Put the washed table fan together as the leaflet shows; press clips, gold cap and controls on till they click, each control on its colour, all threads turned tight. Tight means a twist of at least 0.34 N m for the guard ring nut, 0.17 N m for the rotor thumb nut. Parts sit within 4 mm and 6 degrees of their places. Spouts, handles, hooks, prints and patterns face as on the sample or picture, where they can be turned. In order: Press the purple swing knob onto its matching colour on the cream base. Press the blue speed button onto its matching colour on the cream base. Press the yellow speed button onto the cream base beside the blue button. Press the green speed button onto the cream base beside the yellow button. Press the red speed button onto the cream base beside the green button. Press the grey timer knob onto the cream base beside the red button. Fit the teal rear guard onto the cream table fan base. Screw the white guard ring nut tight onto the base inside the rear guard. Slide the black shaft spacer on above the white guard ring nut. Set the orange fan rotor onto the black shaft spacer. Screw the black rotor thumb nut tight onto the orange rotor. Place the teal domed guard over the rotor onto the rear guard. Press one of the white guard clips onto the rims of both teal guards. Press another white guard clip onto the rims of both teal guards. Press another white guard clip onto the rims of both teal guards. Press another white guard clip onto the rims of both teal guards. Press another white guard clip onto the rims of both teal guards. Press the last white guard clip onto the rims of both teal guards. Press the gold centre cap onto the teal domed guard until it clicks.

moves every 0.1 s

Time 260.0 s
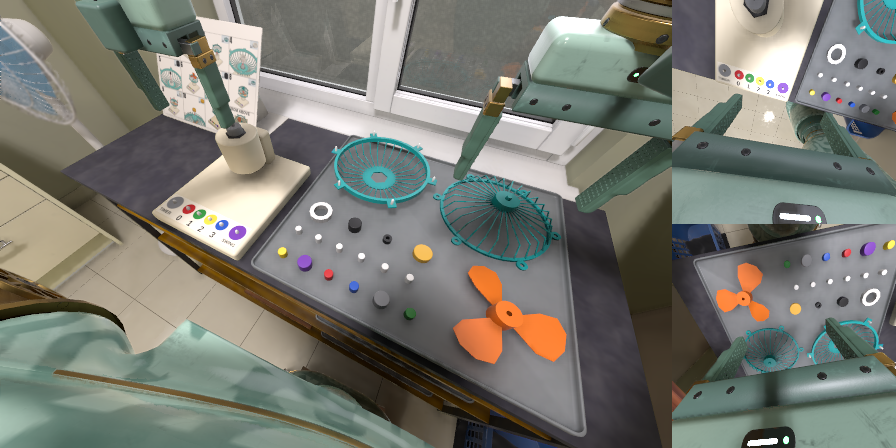C555 R550543292500600500408500539110e606497249 L450542329500600501592500462110e397479280 E523555

hold
R500497499 L500497499
R499490498e498491497 L499490498e502489496
R499482498501500500500e496482494 L499482498501500500500e502479494
R499475497e495475492 L499475497e503473494
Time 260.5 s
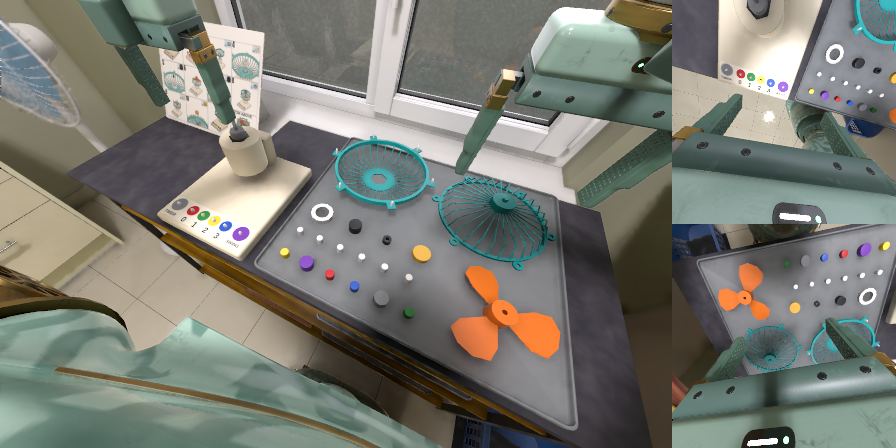C555 R550542294500600500408500539110e607497249 L451542331500600501592501462110e398480280 E523555

R500471498e494474492 L499471498e501475496
R500473500e494475493 L500473500e501477498
R500477501e494477494 L500477501e502477498
R500479500e495478495 L500479500e502478498
R500480499e495479495 L500479499e502477498
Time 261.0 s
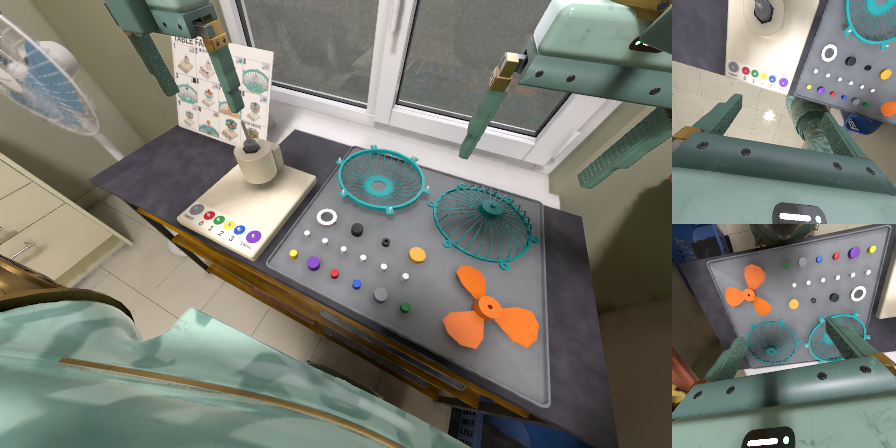C555 R553541299500600500408500539110e606496251 L453540336500600501592501462110e401479284 E523555

R500480499e495479495 L500480499e503477498
R500480500e495479496 L500480500e502478499
R501482501e495480497 L500482501e503479500
R501488501e497483498 L500488501e502481502
R501496501499500500500 L501496501499500500500
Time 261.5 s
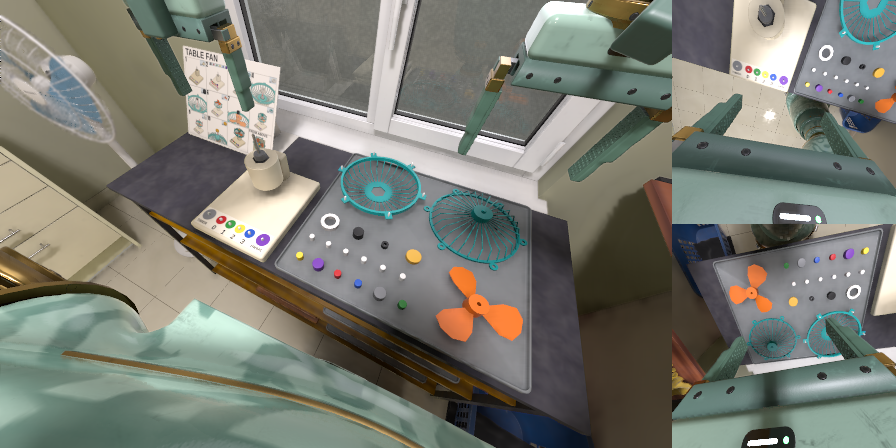C555 R555544304500600500408500539110e606497253 L455543341500600501592501462110e405478288 E523555

hold
hold
hold
hold
hold
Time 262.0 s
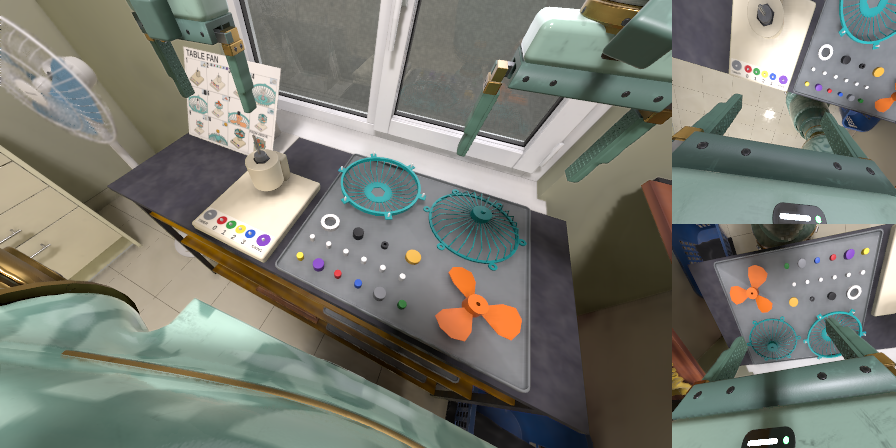C555 R555544304500600499408500539110e605496254 L455543341500600500592500462110e405478289 E523555

B500504500
B500511500
B499518501
B499525501
B499532501
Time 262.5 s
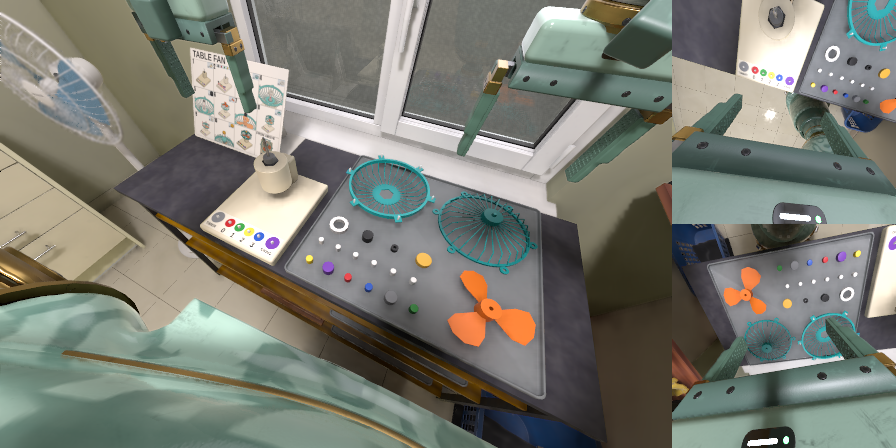C555 R555544304500600500408500539110e607496253 L455543341500600500592500462110e406478289 E523555

B499538501
B498543502
B498548502
B498552502
B498555502
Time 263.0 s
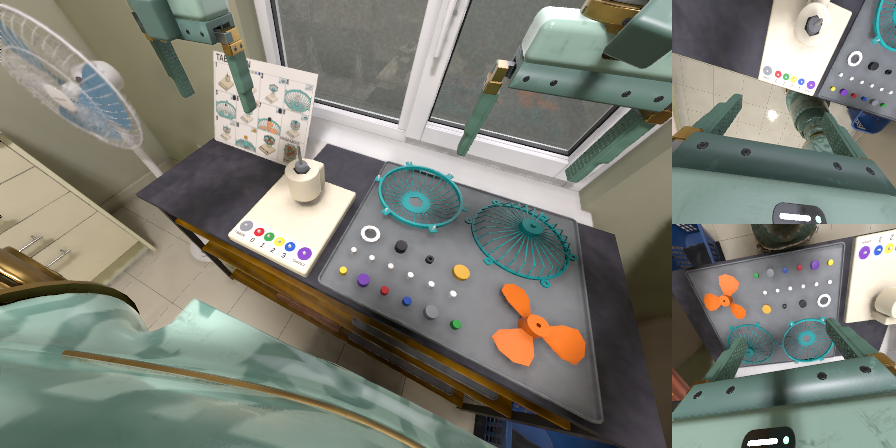C555 R555544304500600500408500539110e608496252 L455543341500600500592500462110e408478288 E523555

B498557502
B498557502
B498557502
B498556502
B498555502
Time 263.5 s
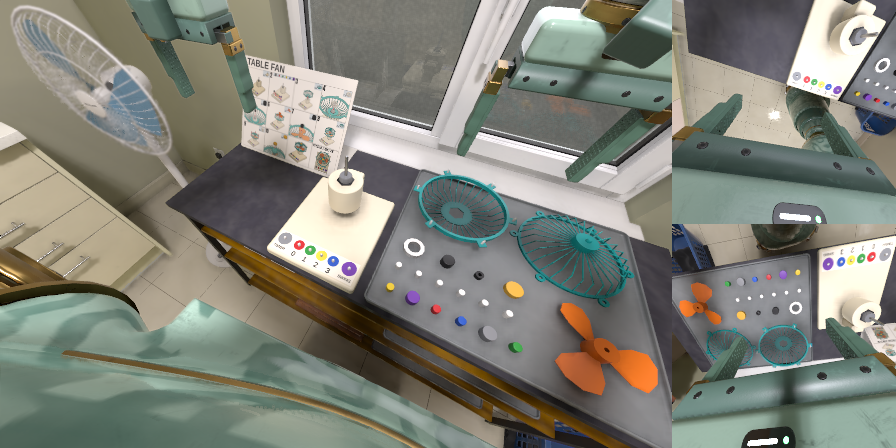C555 R555544304500600499408500539110e608496252 L455543341500600500592500462110e408478288 E523555

B498552502
B498548502
B498544502
B499538502
B499533501
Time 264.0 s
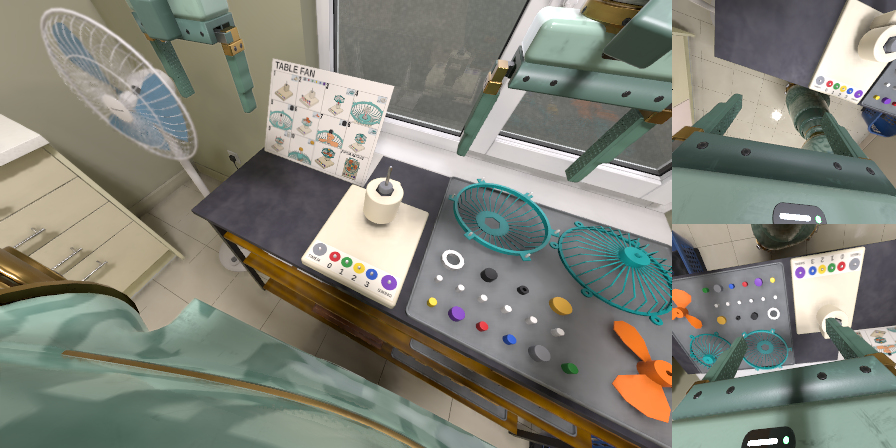C555 R555544304500600499408501539110e607496253 L455543341500600500592500462110e407478288 E523555

B499526501
B499519501
B500512501
hold
hold
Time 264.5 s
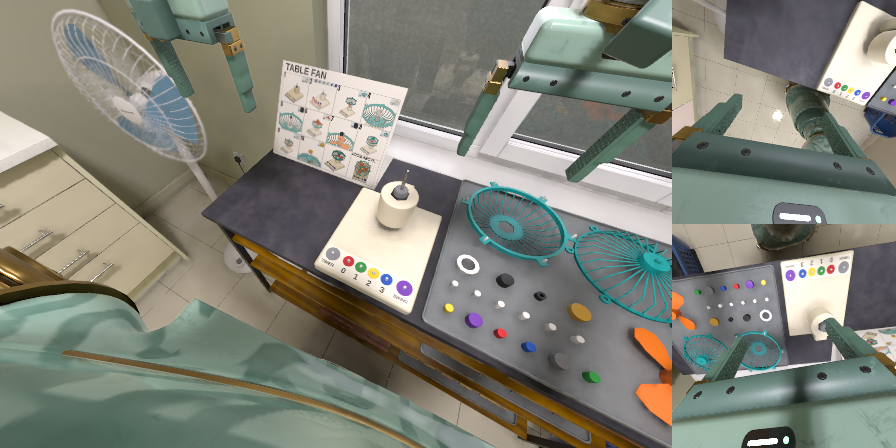C555 R555544304500600499408501539110e606496253 L455543341500600500592500462110e405478289 E523555

hold
hold
hold
hold
hold
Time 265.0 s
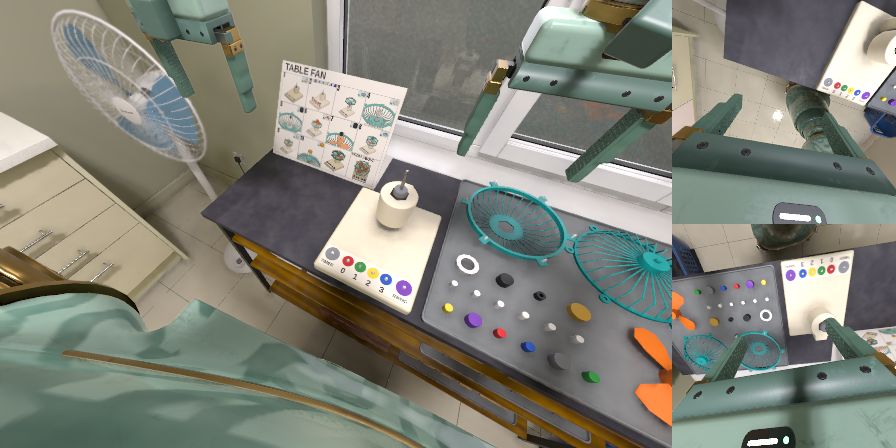C555 R555544304500600499408500539110e605496253 L455543341500600500592500462110e405478289 E523555

hold
E490500
E465500
E432500
E400500
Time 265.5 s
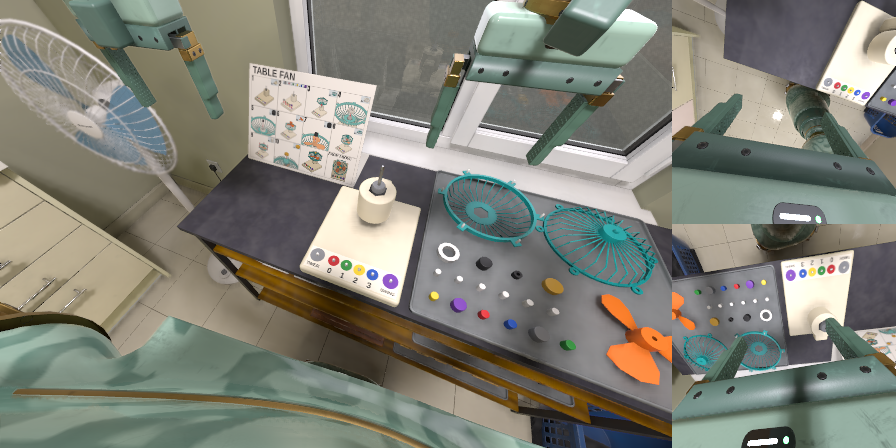C555 R543544312500600499403500524110e601496270 L438543332500600500597500477110e397478273 E513555

E382500
E381500
E399500
E432500
hold
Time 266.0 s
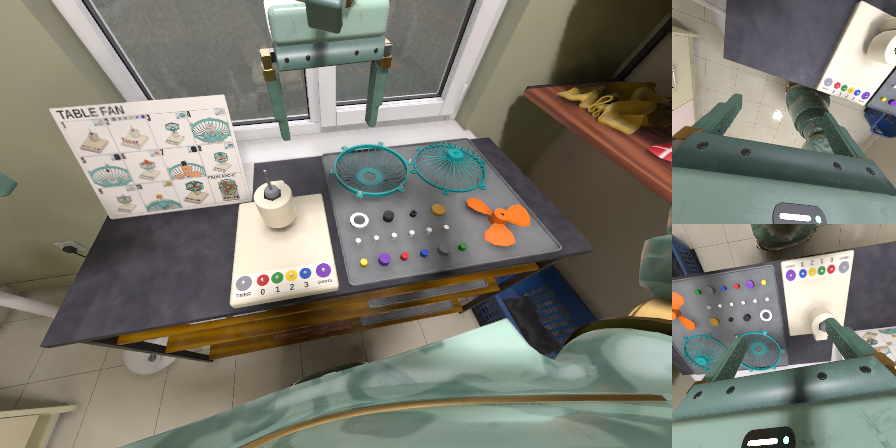C555 R497544322500600500404500472110e568496315 L396543287500600500596500529110e391478215 E483555

hold
hold
hold
hold
hold
R504505499500502500500 L495500495500498500500e494506495
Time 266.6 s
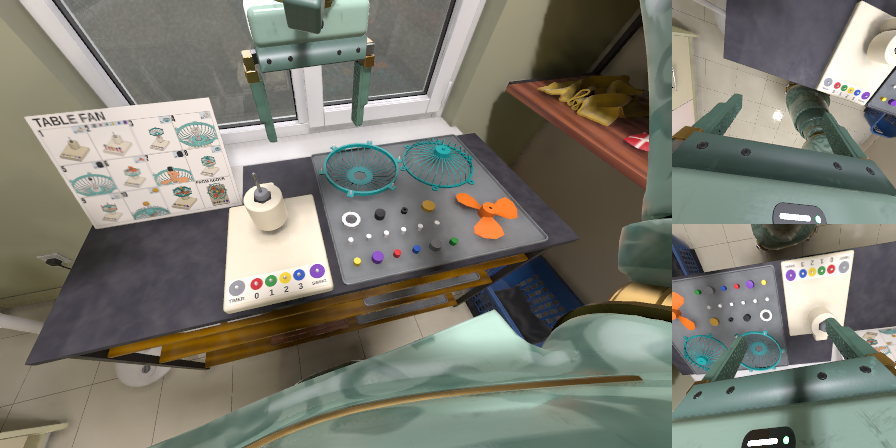C555 R494544322500600500405500469110e566496317 L395543284500600500595500532110e391478212 E482555

R509513498500505500500 L490500489500496500500e487513489
R517524497500510500500 L482500480500494500500e481521478
R523531497500513500465 L478499472500491500500e483521470
R527537496500515500500 L479499463500489500500e490518463
R528540496500517500500 L484499458500489500500
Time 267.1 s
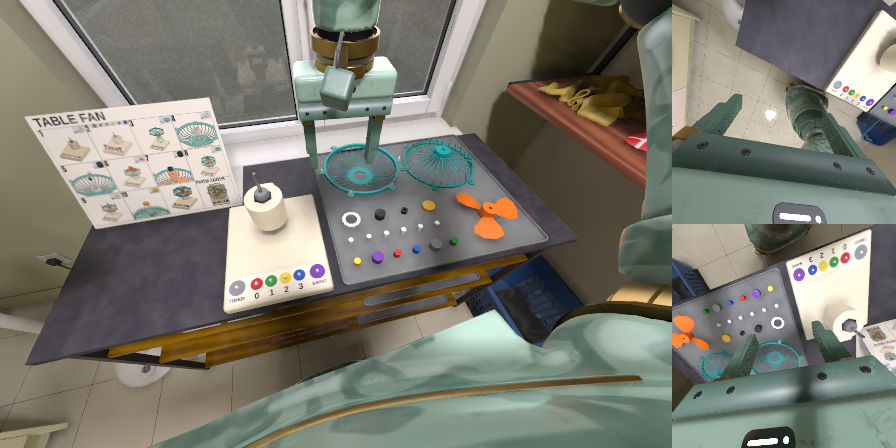C555 R505559321500600500401500490075e575504319 L385543270500600501589500546110e384487199 E482555

R529540495500517500500 L491500457499489500500
R529540496500517500500 L496500459499490500500
R529540496500516500500 L500500467499493501500
R529540496500516500500 L502499478499495500500
R528540496500516500500 L501499488
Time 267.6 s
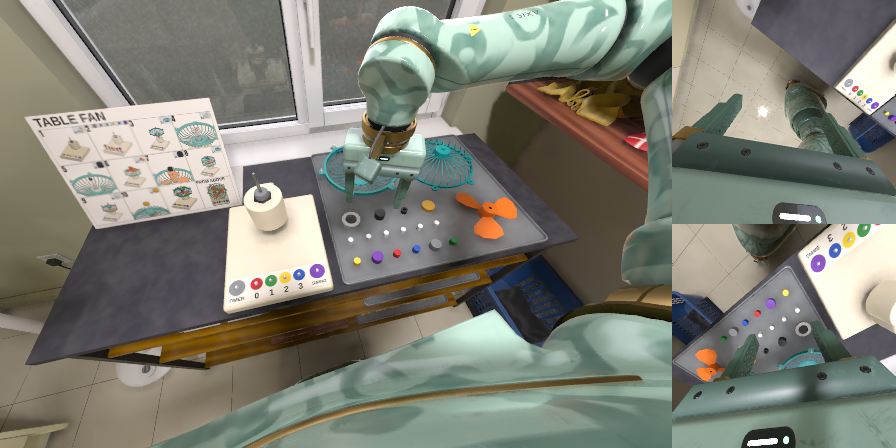C555 R520581319500600500402500520075e590518319 L383543254500600501582499558110e387491182 E482555

R527538497500516500500 L500500496499499500500
R522531497500513500500 L500500499
R517523497500510500500
R510513498
R504506499500502499500
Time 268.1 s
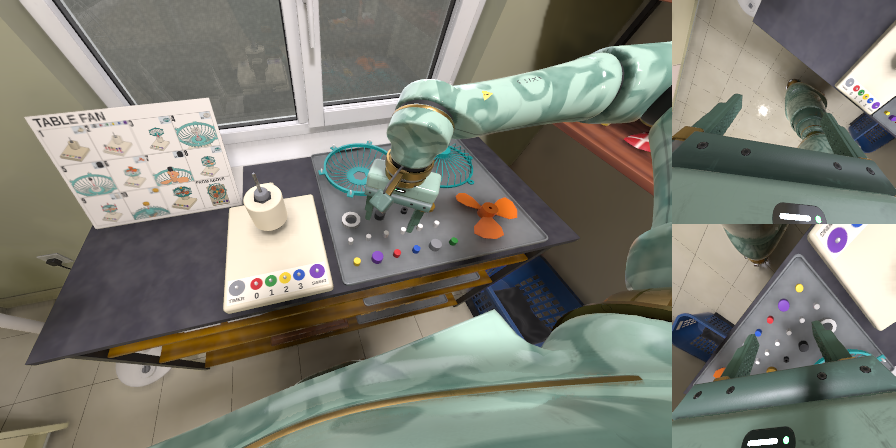C555 R528593318500600500407500537075e600527316 L383543254500600500582500558110e387491181 E482555

hold
hold
hold
hold
hold
R500507500
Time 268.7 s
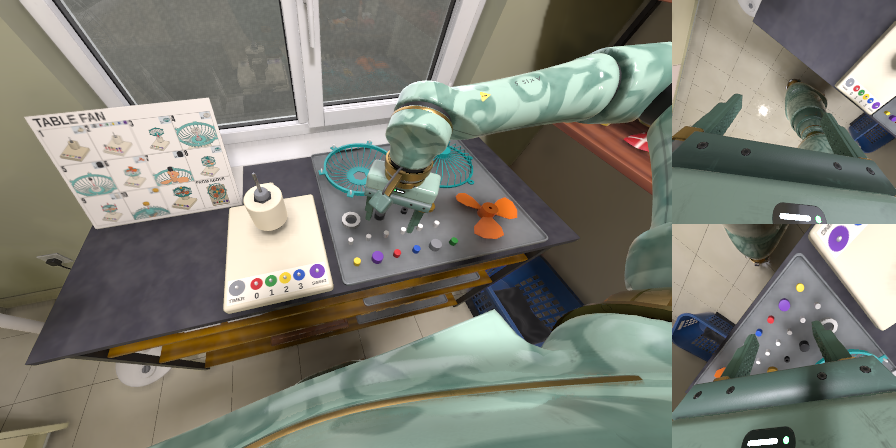C555 R529594318500600500407500537075e599527316 L383543254500600500582500558110e387491181 E482555

R501516500
R501530500
R501541500500500501469
R500548500
R501548500
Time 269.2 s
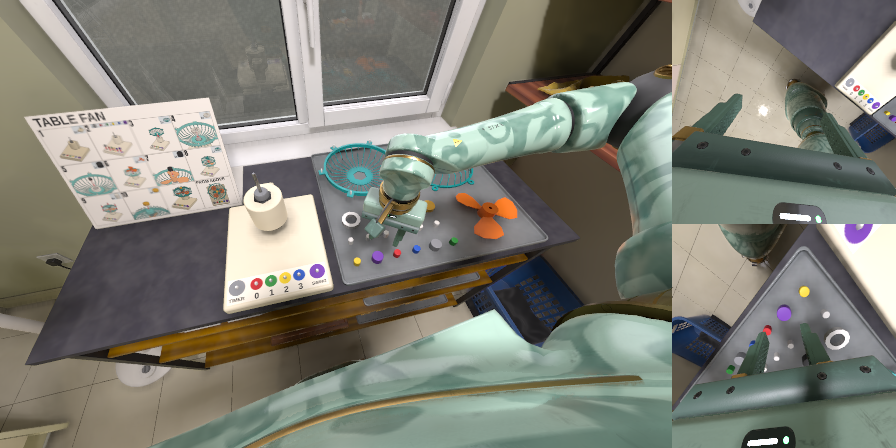C555 R529613318500600499407500537044e598535317 L383543254500600500582500558110e387491181 E482555

R501540500501500500500
R501530500
R500517499
R500507499
R500501500
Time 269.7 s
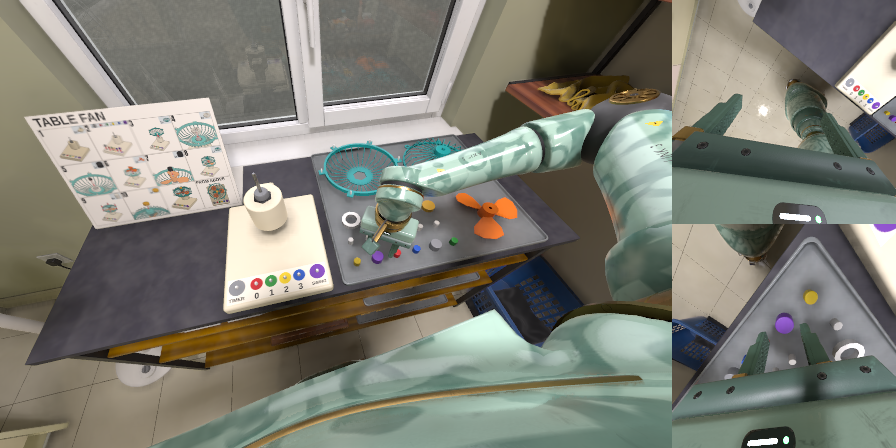C555 R529624318500600500407500537044e596542318 L383543254500600500582500558110e387491181 E482555

hold
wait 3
R500504500
R500508500
R500514500
R500517500
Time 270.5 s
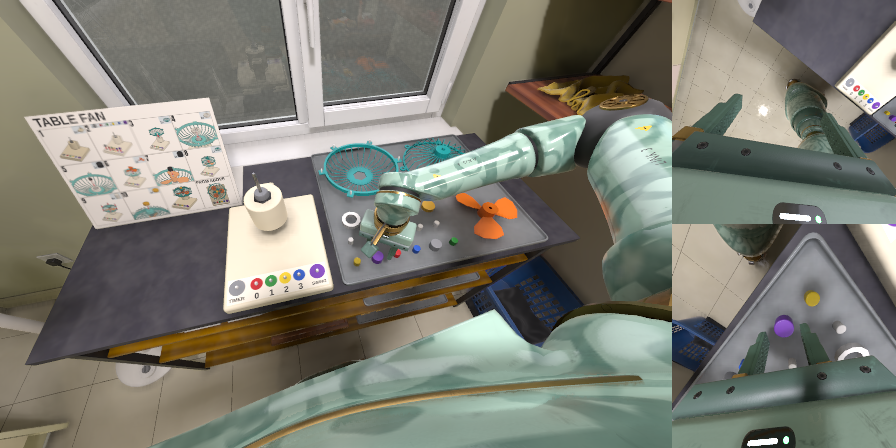C555 R529629318500600500407500537044e595544319 L383543254500600500582500558110e387491181 E482555

R500517500
R500515500
R500511499
R500506499
R500502500
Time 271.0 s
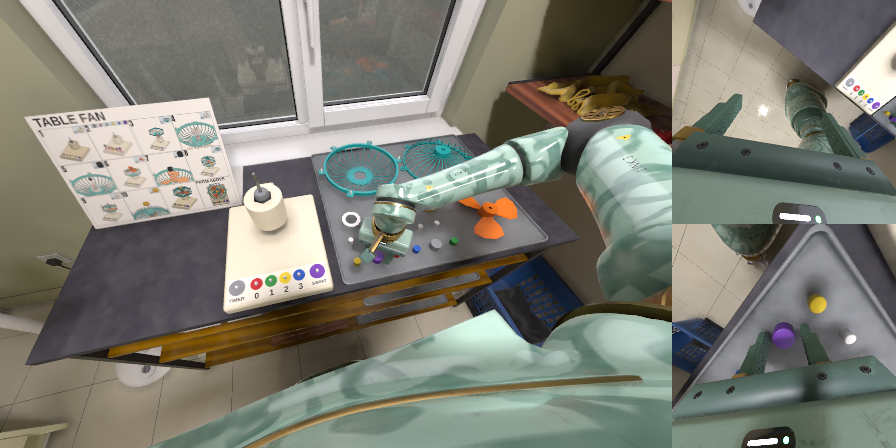C555 R529635318500600500407500537044e594548319 L383543254500600500582500558110e387491181 E482555

hold
hold
R500500500500500500460
R500500500500500500460
R500500499500500500468
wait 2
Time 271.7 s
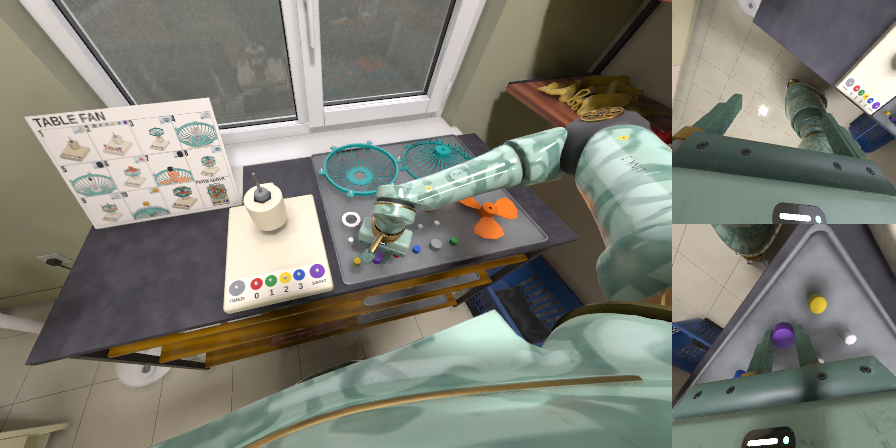C555 R529635318500600500407500537029e594548319 L383543254500600500582500558110e387491181 E482555

hold
R499493499500502500500
R496486499500504500500
R490480497500508500500
R484478495500512500500
R479482493500515500500
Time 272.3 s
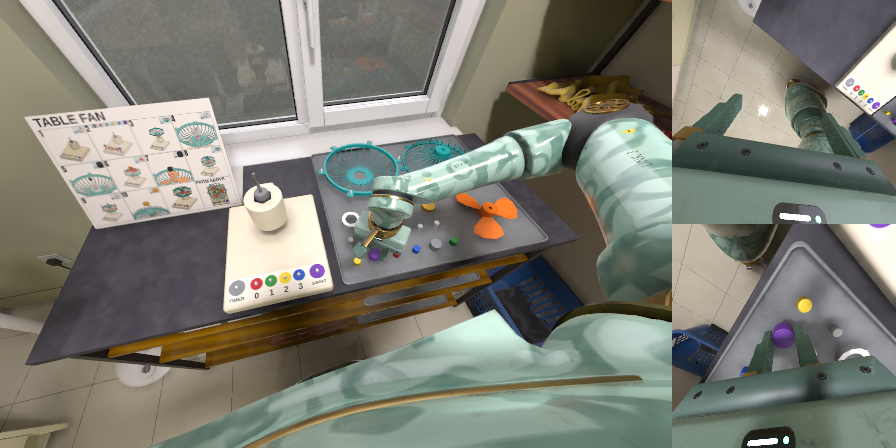C555 R525628317500600500412500547029e592546320 L383543254500600500582500558110e387491181 E482555

R475487493500517500500
R473491492499518500500
R473492491499519500500
R473492491500519500500
R473492492500518501500
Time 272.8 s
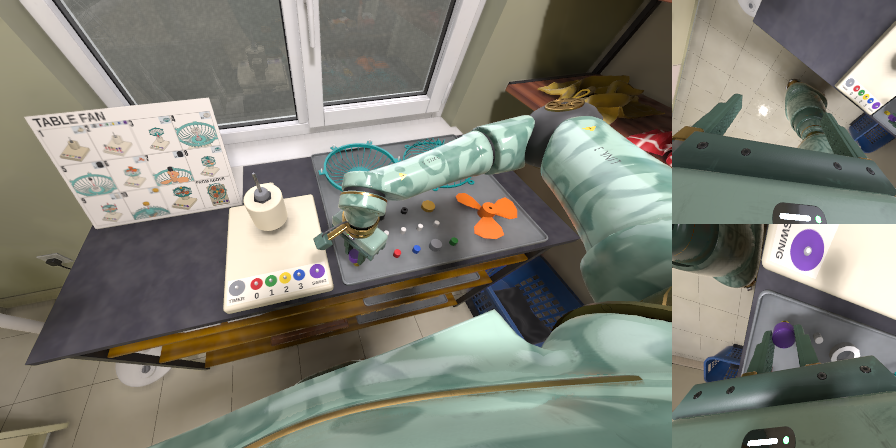C555 R511622313501600500432501573029e580548324 L383543254500600500582500558110e387491181 E482555

R473492492500518501500
R474492492500519500500
R473492491500519500500
R474492491500518500500
R476493492500517501500
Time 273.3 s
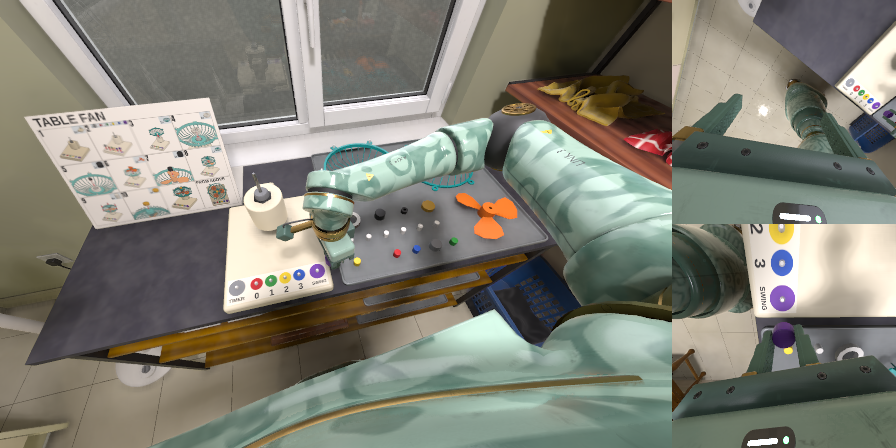C555 R498618309500600500460500592029e566551326 L383543254500600500582500558110e387491181 E482555

R478494493500515501500
R483495495500511500500
R489496497500508500500
R494498498
R498499499500502500500
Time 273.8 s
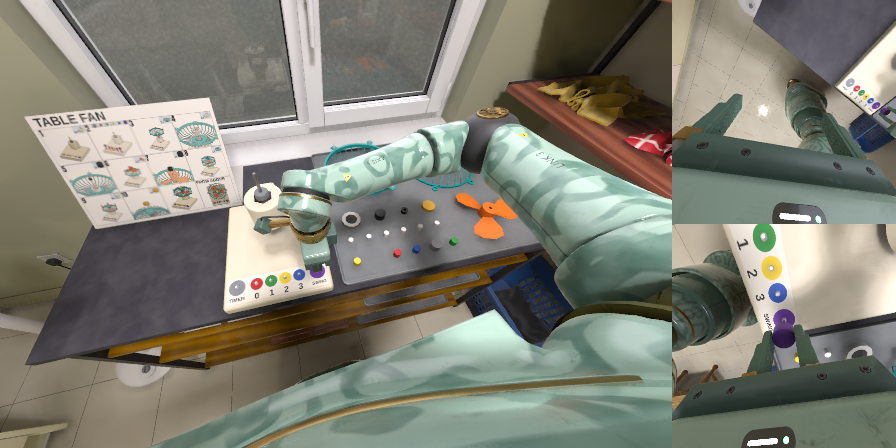C555 R490616307500600500478500597029e559552326 L383543254500600500582500558110e387491181 E482555

hold
R500499500
hold
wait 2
R500504500
R501509500
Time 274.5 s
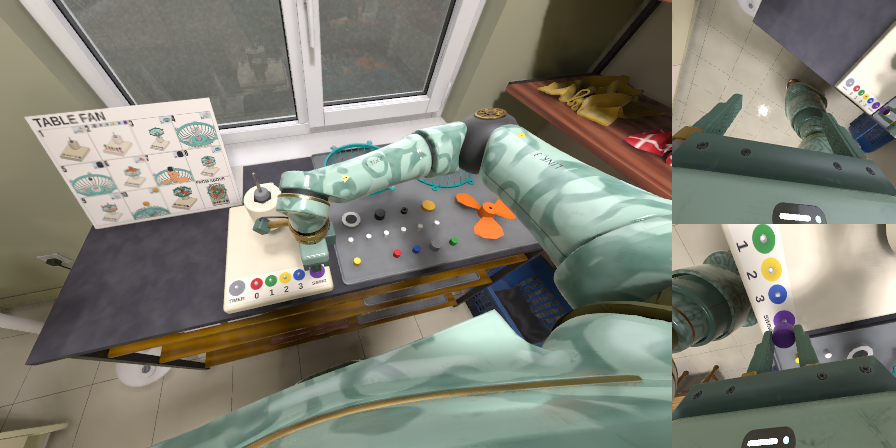C555 R489617307500600500478500598029e558552326 L383543254500600500582500558110e387491181 E482555

R501516500
R502521500
R501521499
R501517500
R500513500
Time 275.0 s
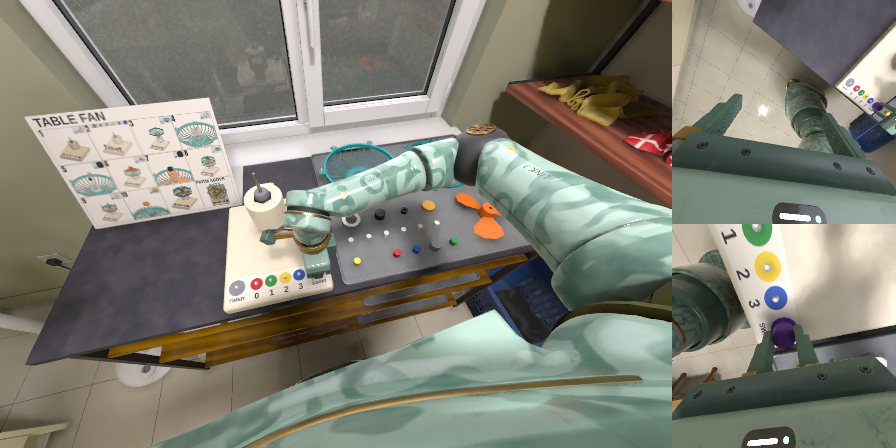C555 R490627307500600500478500598029e558558325 L383543254500600500582500558110e387491181 E482555

R500512500
R500511499
R501515499
R500517499
R501519499
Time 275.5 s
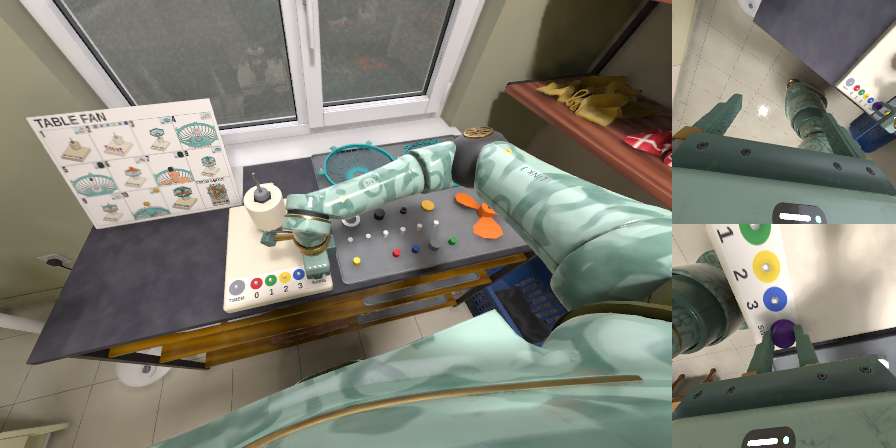C555 R489628308500600501478499598029e558559325 L383544254500600500582500558110e387491182 E482555

hold
R499501501500500500500
hold
R499501501
L500499499
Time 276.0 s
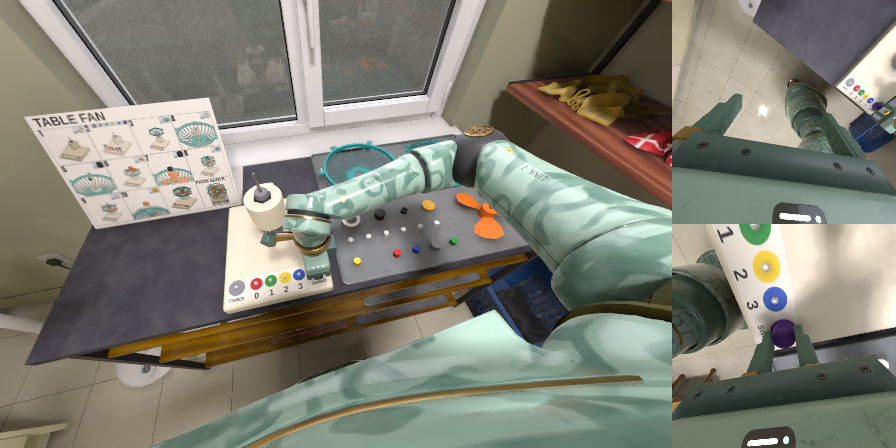C555 R490628307500600501478499598029e558559325 L383543254500600500582500558110e387491182 E482555

hold
hold
R499499501
R499498501
hold
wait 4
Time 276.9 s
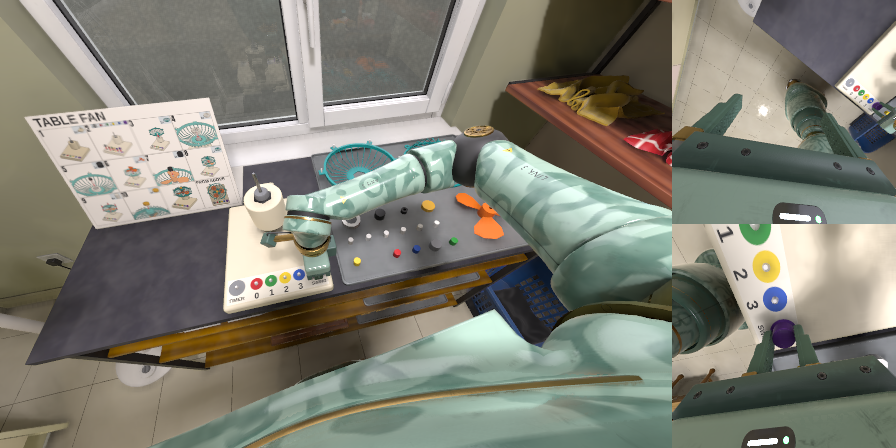C555 R490628307500600501478499598029e558558325 L383543254500600500582500558110e387491181 E482555

R499497501499500500510
hold
hold
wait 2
R500500500
hold
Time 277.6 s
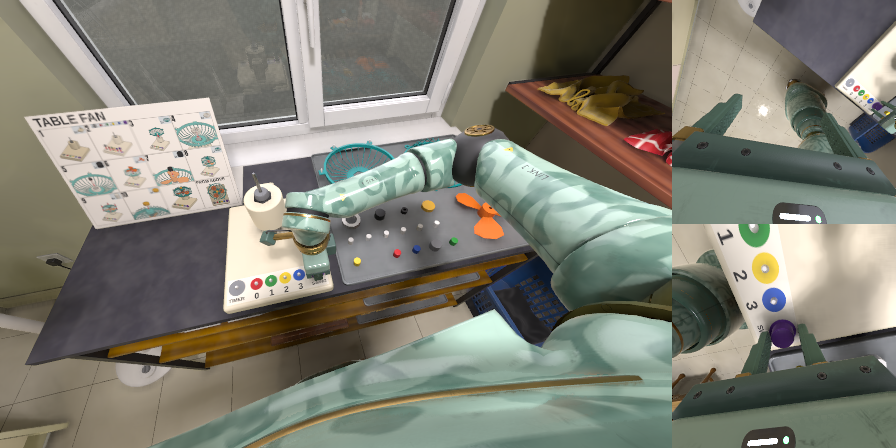C555 R489627307500600500478500598039e558558325 L383544254500600500582500558110e387491181 E482555

hold
R503494500
R507487502
R517483505
R528484507500500500495
R540490510
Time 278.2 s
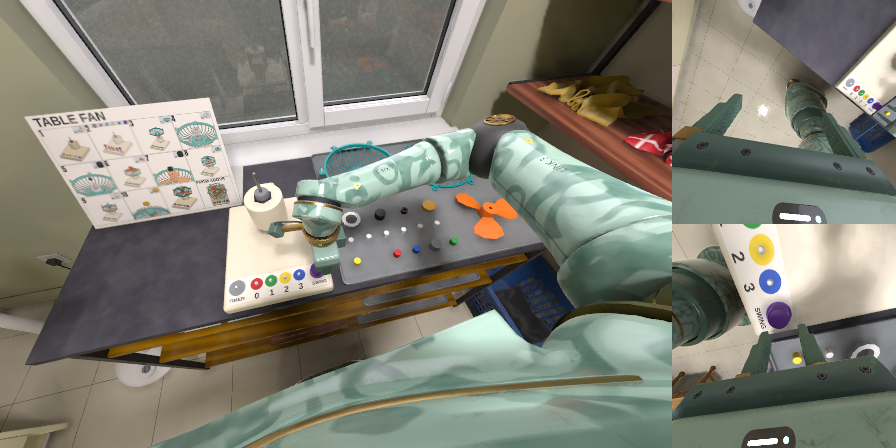C555 R496621309500600501478499598039e565554326 L383544254500600500582500558110e387491181 E482555

R547498512
R550503513
R550503513
R551504513
R551504513
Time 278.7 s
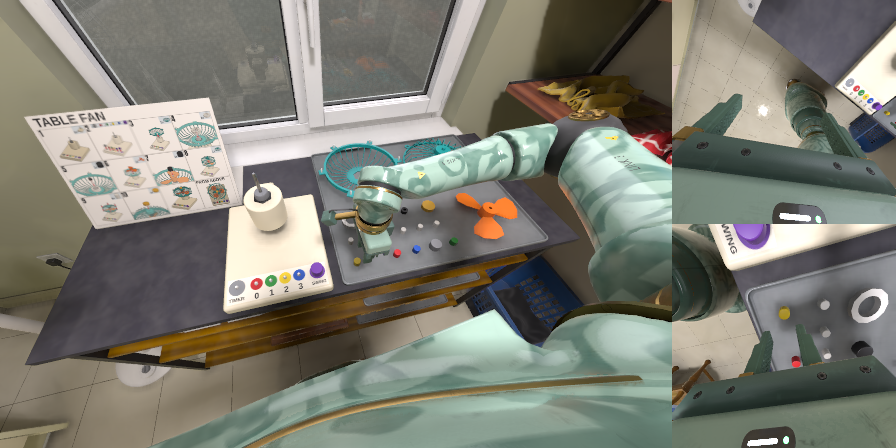C555 R521622316499600500478500598034e591550319 L383544254500600500582500558110e387491181 E482555

R551504513
R551504513
R550504513
R547503513
R540503511
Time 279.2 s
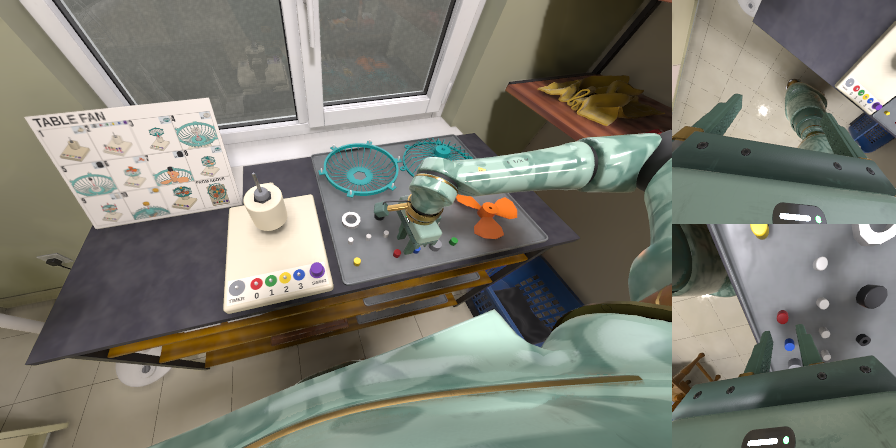C555 R547624323499600500478500598034e613545305 L383544254500600500582500558110e387491181 E482555

R530502507
R518501504
R508500502
hold
hold
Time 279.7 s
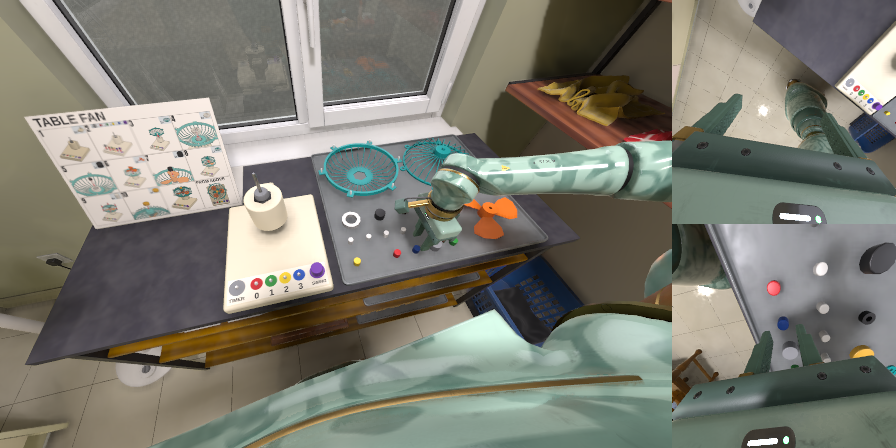C555 R556624325500600500478500598034e619544299 L383544254500600500582500558110e387491181 E482555

R500500500
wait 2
R500503499
R500508499
R501514499
R501517499
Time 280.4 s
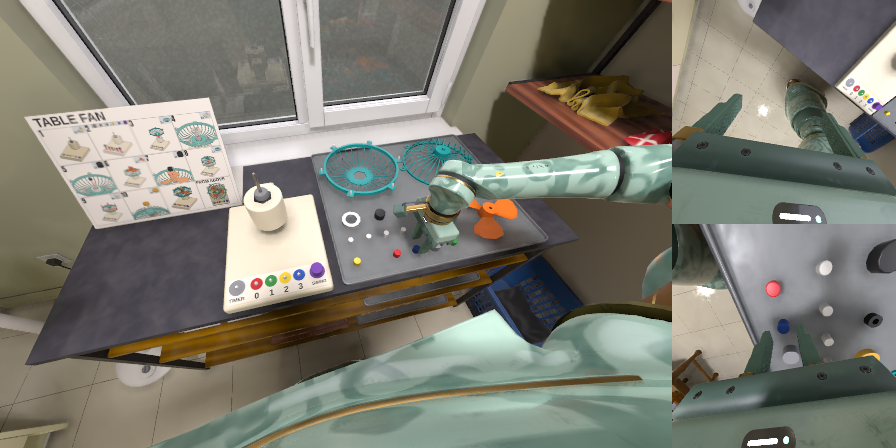C555 R556629324500600500478500598034e618545300 L383544254500600500582500558110e387491181 E482555

R500517499
R500515499
R500510499500500500500
R501506500
hold
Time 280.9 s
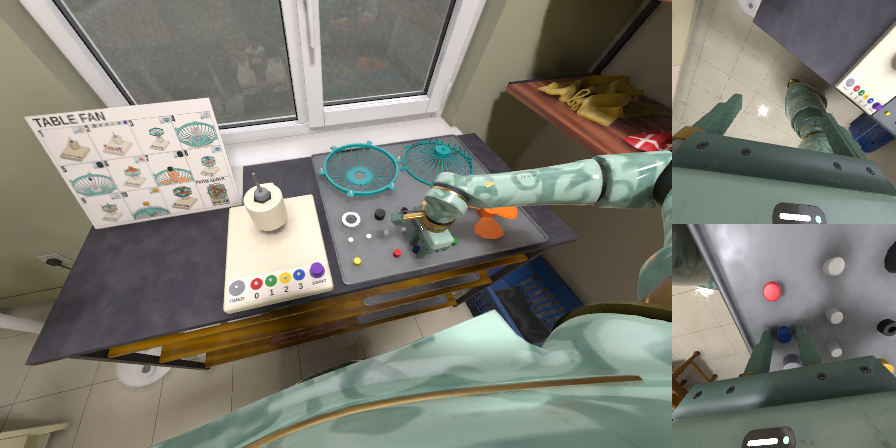C555 R556635324500600500478500598034e617548301 L383544254500600500582500558110e387491181 E482555

R500501500
hold
hold
R500499500500500500467
hold
hold
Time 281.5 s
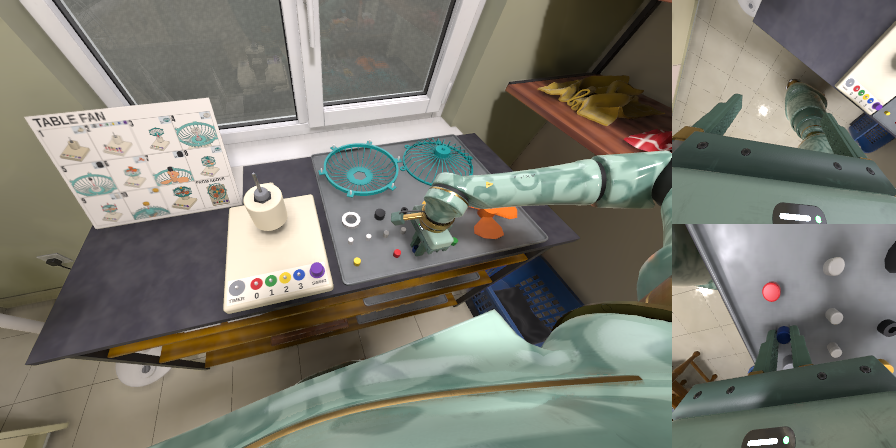C555 R556635324500600500478500598018e616548301 L383544254500600500582500558110e387491181 E482555

hold
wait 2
R498493499
R494486498
R483480495
R472478492
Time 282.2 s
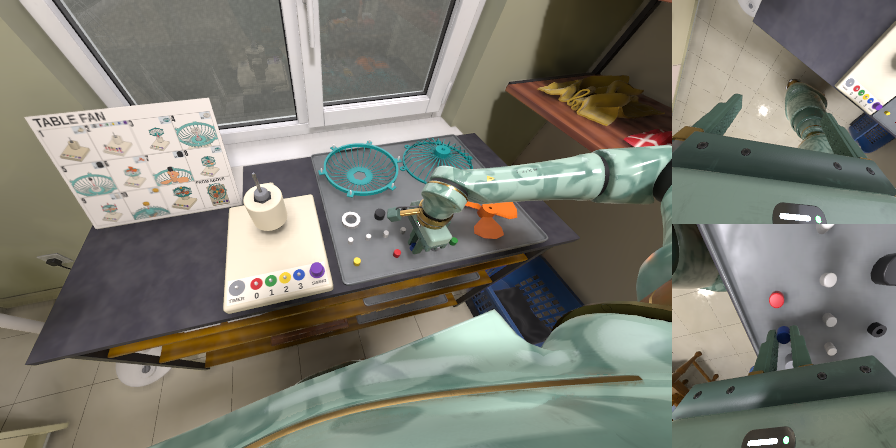C555 R551629323500600500478500598018e616547302 L383543254500600500582500558110e387491181 E482555

R461481490
R453486488
R450490487e459503531
R449491486e456504529
R449492486
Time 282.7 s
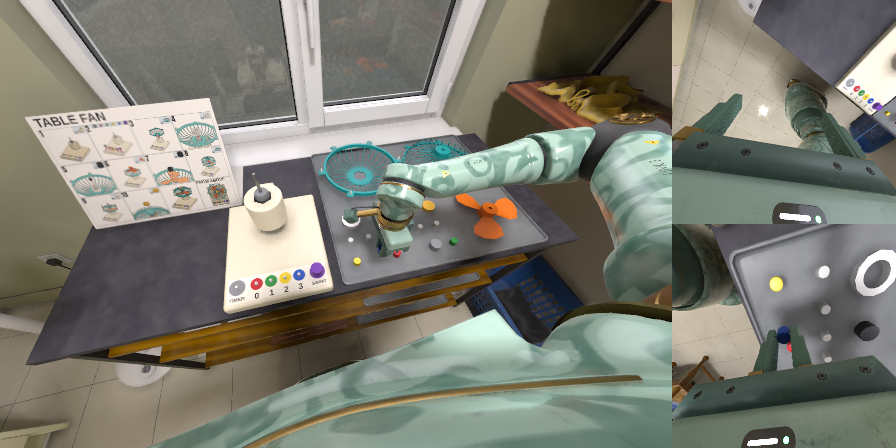C555 R527623317500600500478500598018e599549316 L383544254500600500582500558110e387491181 E482555

R448492486
R449492486
R450492487
R450492486
R449492486
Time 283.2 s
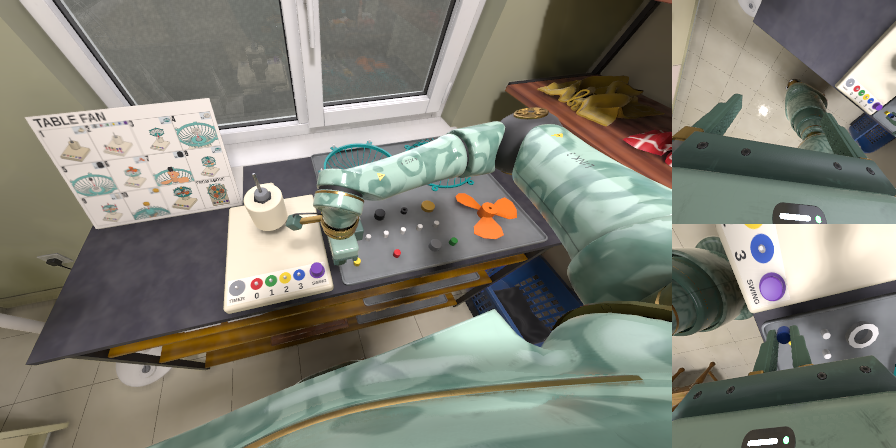C555 R500619310501600500478500598018e572552325 L383544254500600500582500558110e387491181 E482555

R450494486
R452495487
R460495489
R470496492
R483498495
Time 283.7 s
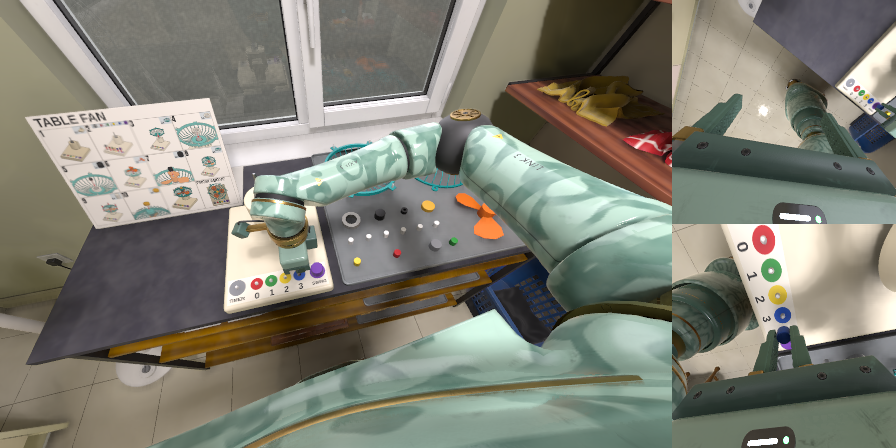C555 R480616305501600500478500598018e549552326 L383544254500600500582500558110e387491181 E482555

R492499498
hold
hold
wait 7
R501504500
R501509499
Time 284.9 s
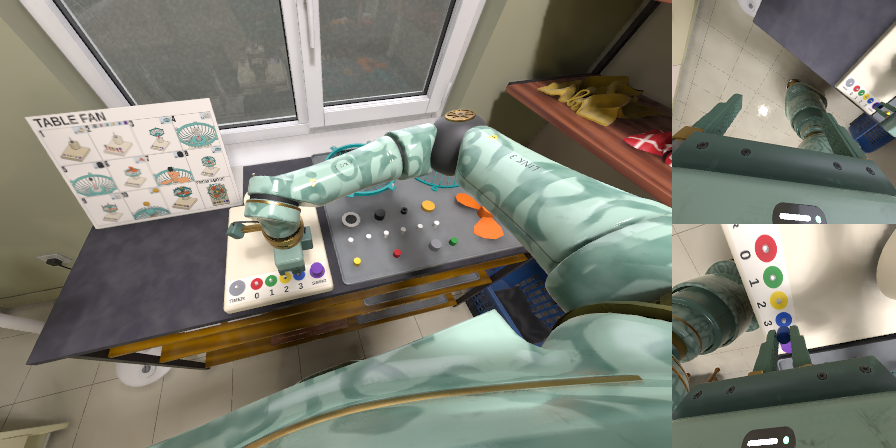C555 R479617305500600500478500598018e547553325 L383544254500600500582500558110e387491181 E482555

R501516499
R501520500
R500520500
R500517499
R500513499
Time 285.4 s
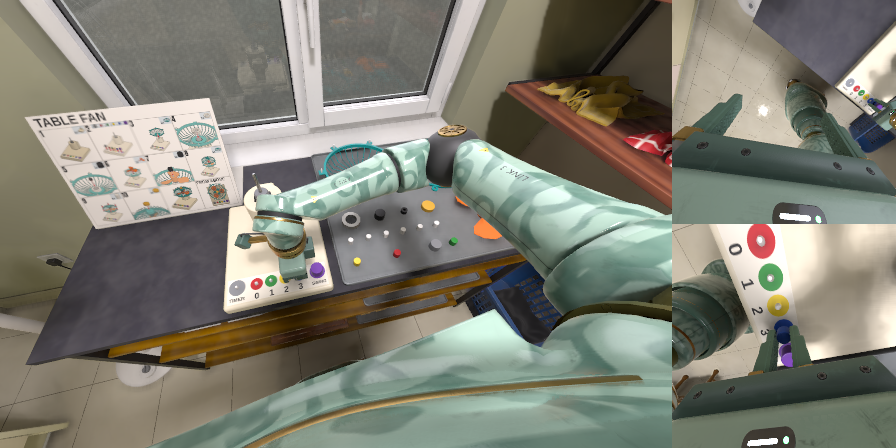C555 R479626305500600500478500598018e547558324 L383544254500600500582500558110e387491181 E482555

R501512499
R501512499
R501515499499500500500
R501517500
R501518499
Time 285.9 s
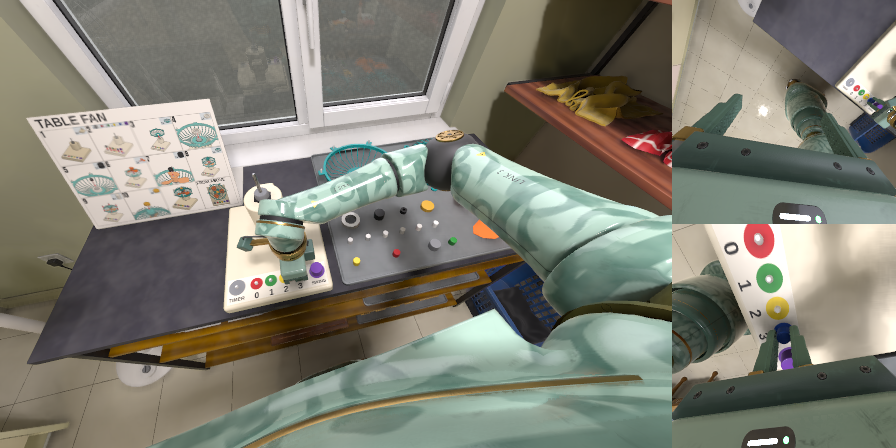C555 R478628305500600500478500598018e546560324 L383544254500600500582500558110e387491182 E482555

hold
R499501501500500500500
hold
hold
hold
